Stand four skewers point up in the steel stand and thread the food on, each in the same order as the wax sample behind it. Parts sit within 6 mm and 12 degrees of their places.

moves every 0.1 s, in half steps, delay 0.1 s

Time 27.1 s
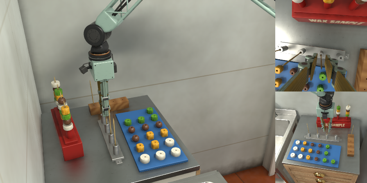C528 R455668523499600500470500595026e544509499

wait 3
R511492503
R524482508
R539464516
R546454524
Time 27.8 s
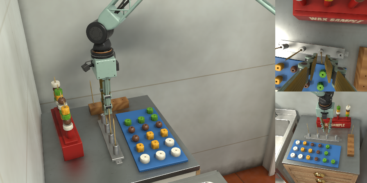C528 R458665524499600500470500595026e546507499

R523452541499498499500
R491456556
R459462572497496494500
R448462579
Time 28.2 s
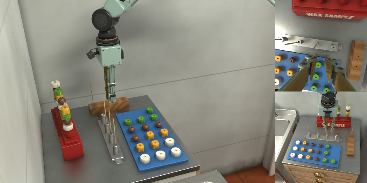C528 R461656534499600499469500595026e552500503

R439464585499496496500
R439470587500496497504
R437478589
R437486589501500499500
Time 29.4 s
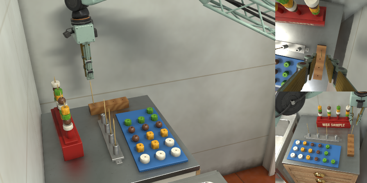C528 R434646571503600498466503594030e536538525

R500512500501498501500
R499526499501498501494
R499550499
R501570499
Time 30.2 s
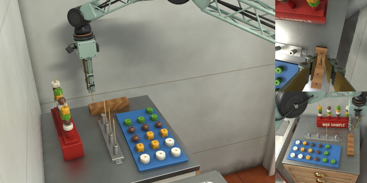C528 R434665571503600498465503594024e534543526

R500512500
hold
hold
R500500500500500500476
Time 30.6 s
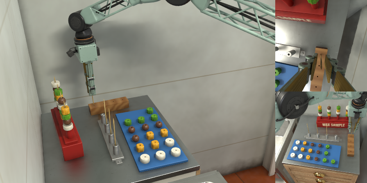C528 R434668571502600499465502594024e533544526

hold
hold
hold
hold
hold
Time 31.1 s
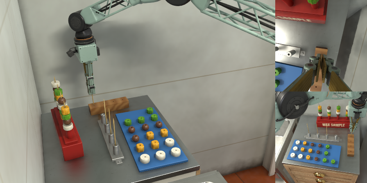C528 R434668571503600499465502594003e533544526

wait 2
R500486500
R500468500
R500438497
R502420493
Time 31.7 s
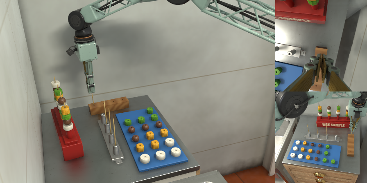C528 R434665571502600499465502594002e534543526

R514420474500502500500
R525436450
R538464426500504500500
R546486410501504499500
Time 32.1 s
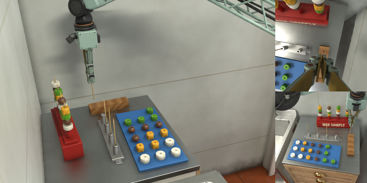C528 R437650566501600499466501594002e539529521

R549498408500504500500
R544498414500504500500
R534498439
R522500461
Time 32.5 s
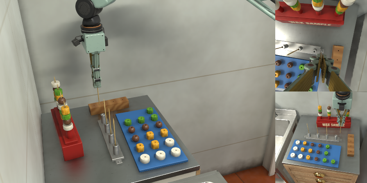C528 R446648547499600501469498595002e546510510

R509502483
hold
hold
hold
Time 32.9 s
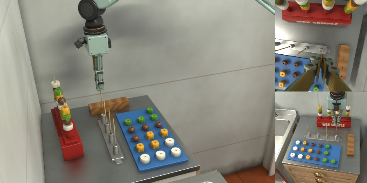C528 R449648542500600500469500595002e548508507

R499510501
R499522501
R499534501500500503500
R500534500
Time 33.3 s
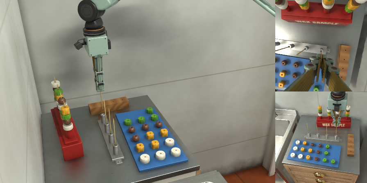C528 R449651542500600500469500595002e547509508

R500528500
R500524500
R500526500
R500532500
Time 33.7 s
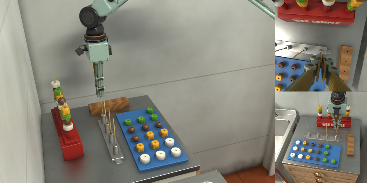C528 R449657542499600500469500595002e545511508

R499542501
R500546500
R500538500
R500524500500500500520
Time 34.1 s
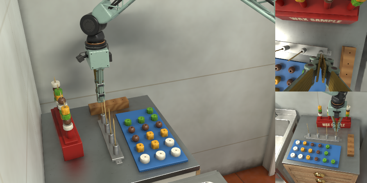C528 R449665542499600500469500595002e542516509

hold
hold
hold
hold
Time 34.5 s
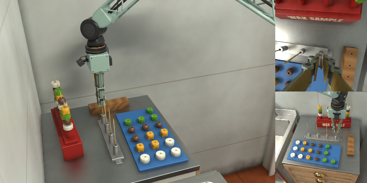C528 R449668542500600499469500595019e541517510

hold
hold
hold
R511500503
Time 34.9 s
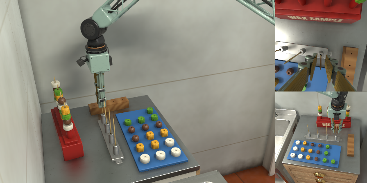C528 R449668542499600500469500595026e542517510

R528500507
R553500511
R572506511500502500526
R581522494
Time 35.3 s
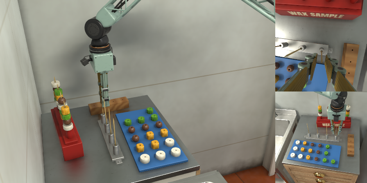C528 R455668544499600500469500595026e544513511

R578538476501502499500
R571546463500504497500
R563544462500504497500
R545534473
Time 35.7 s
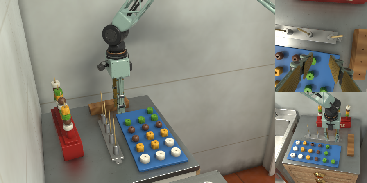C528 R471675540498600500471499596052e550506510

R528522480
R513510491
hold
hold
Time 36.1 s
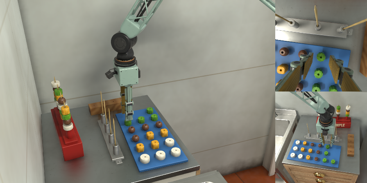C528 R478680536499600501472499596052e550505509

hold
R500510500
R500522500
R500536500
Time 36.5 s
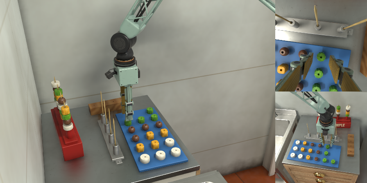C528 R478681536499600500472500596052e550506509

R500542500
R499538501500502500500
R499528501
R500516500500500500500
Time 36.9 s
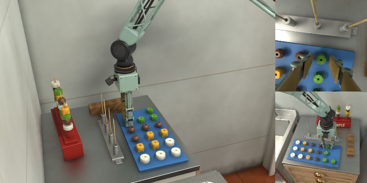C528 R478689536500600500473500596052e546511510

R501506499
hold
R500498500500500500475
hold
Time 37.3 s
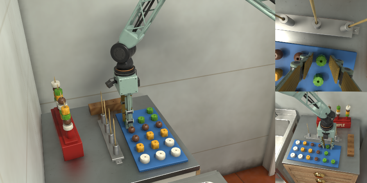C528 R478691536500600500473500596052e545513511

R500500500
hold
hold
hold
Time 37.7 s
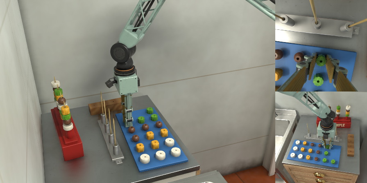C528 R478691536500600500473500596031e545513511

R500500500500500500494
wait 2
R500484500
R499464501
R493434504
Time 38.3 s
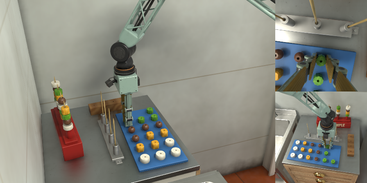C528 R478689536500600500473500596030e546512511

R482414510
R465402521499498499500
R450406531
R441414537500496497500
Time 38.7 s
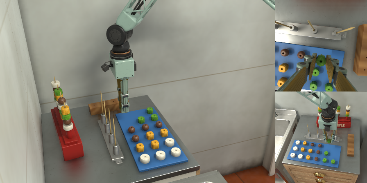C528 R473671539499600500472500596030e551504509

R441424537
R453444529501498501500
R469466520
R487486509
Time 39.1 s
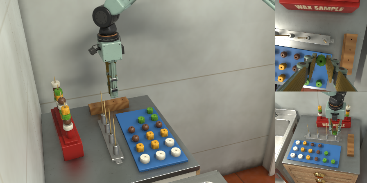C528 R462656545501600500470501595030e552504510

hold
hold
hold
R496488498
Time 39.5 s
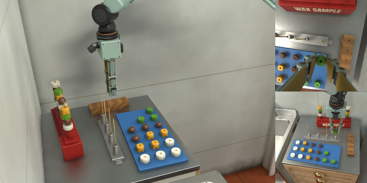C528 R462655546500600500470500595030e552503510

R490474498
R482456495
R474448492
R460458488
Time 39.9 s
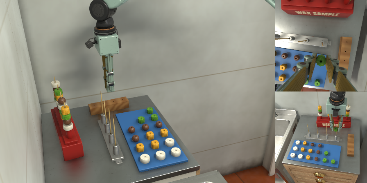C528 R459649545500600500470500595030e553502509

R448478485
R455508486
R472526490
R489532497
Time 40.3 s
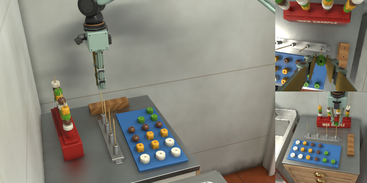C528 R450645542501600500470500595030e549506507

R496536501
R501552501
R500570500
R500588500
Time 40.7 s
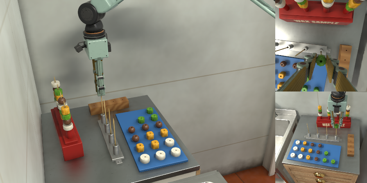C528 R449655542500600500470500595030e546510508

R500596500
R500592500
R500580500
R500554500
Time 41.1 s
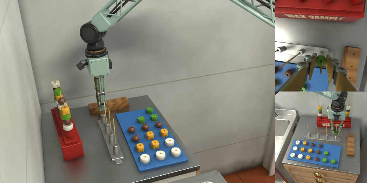C528 R449674542501600500470501595030e540520510

R500530500501500501511
R501512499
R500504500
hold
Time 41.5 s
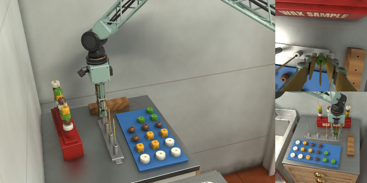C528 R449680542500600500470500595033e538524511

hold
hold
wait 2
R511500503
R528500507
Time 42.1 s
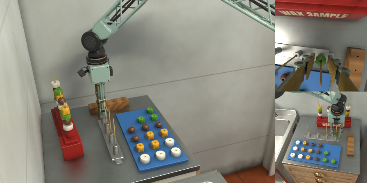C528 R449680542500600500470500595041e538524511

R552498510
R572496508500500500511
R581496486
R581498459
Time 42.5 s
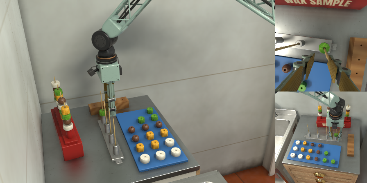C528 R461680544499600501470499595049e542518512

R578500438
R574498430
R575500427497502497500
R576500429
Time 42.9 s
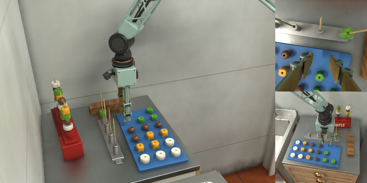C528 R478680531498600501470498596052e549505507

R576500429
R573500429499502496500
R570502431
R563502441
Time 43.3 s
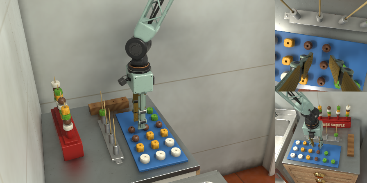C528 R494680517498600501472498596052e554496499

R546500456
R528500472
R512500486496500496500
R504502496
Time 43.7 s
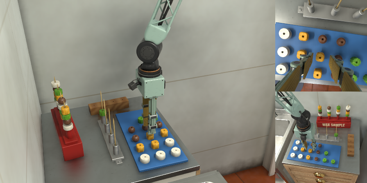C528 R503680509498600501472498596052e557492494

hold
hold
R497510500
R500522500
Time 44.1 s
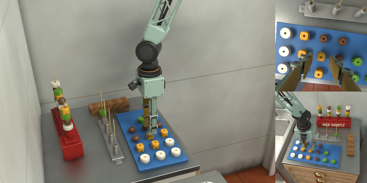C528 R503681509500600500472500596052e557492494

R500536500
R500540500
R500538500
R500530500
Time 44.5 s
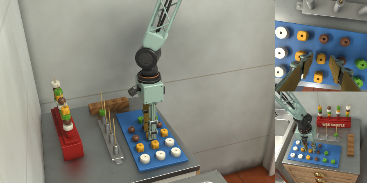C528 R503688509500600500472500596052e553497495

R500514500
hold
R500500500
R500500500500502500472
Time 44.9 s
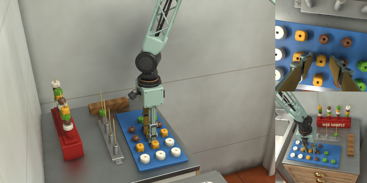C528 R503691509500600500472500596052e551499496

hold
R500500500500500500500
hold
hold
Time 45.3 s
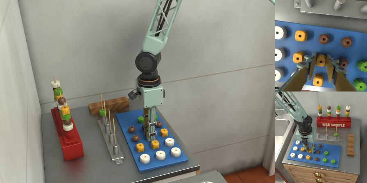C528 R503691509500600500473500596029e551499496

hold
R500500500500500500494
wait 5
R500486500
R499470501
R494444505
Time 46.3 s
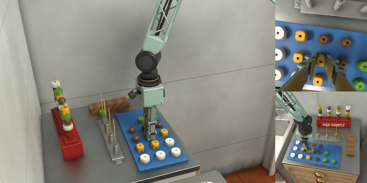C528 R502689509500600500473500596028e551499496

R482428516
R464426535
R445438552
R432454564499498499500
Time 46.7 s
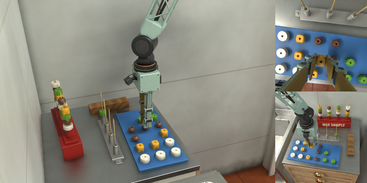C528 R497675514499600500473500596028e558491495

R427460568
R426464570501498501500
R426464570
R426462570503498503500
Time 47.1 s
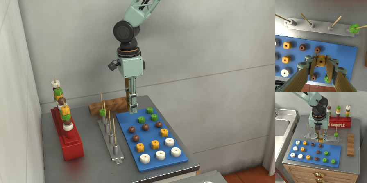C528 R482666527501600499471502596028e557494502

R426464570
R429466567503498503500
R436470560
R452478546
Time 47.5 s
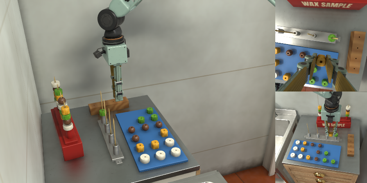C528 R467658541501600499470502595028e554500508

R470486530
R485496513
hold
R500500500
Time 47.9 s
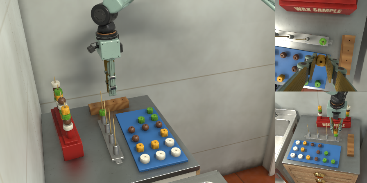C528 R461655546500600499470501595028e552504511

hold
R500498500
R497488500
R490476498
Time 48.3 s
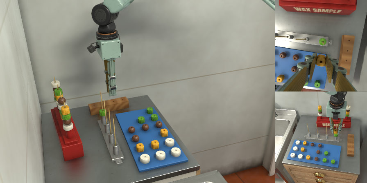C528 R461655546500600500470500595028e552504510

R482456495
R474448492
R460456488
R448480485
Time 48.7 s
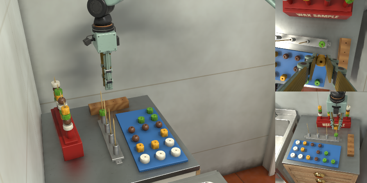C528 R457646545500600500470500595028e553502509

R455508486
R472526490
R489530497
R494532500
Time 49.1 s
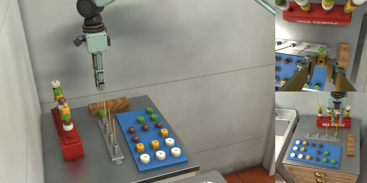C528 R449647542501600500470501595028e547508507

R500542500
R500554500
R501574501
R501584501
